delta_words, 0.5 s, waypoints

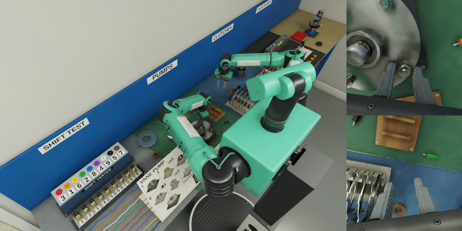R 306 1074 1147, 0 100 0, -92 0 39, 32. L 158 1197 945, 0 100 0, -37 0 93, 27. Base. Camera 1273, -2 77 64, 100 2 0

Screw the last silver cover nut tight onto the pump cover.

R right 0 cw 1 L down 1 near 1 cw 38 close 27 B500500500
